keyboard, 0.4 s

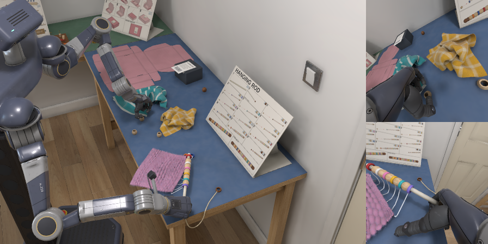R -30 1168 928, 5 90 44, 100 -8 5, 36, tips 60 -13 115, 21 42 62, 5 33 87, -10 37 59, -15 24 69. L -212 1135 1452, -3 100 -8, -57 -8 -82, 20, tips 17 -22 106, 17 -71 107, 6 -44 75, -10 -40 66, -22 -39 59. Base. Camera 1953, -1 63 78, 100 2 0

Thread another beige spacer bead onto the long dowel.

R> x1 L> a13 f7 w9 i4 e1 l1
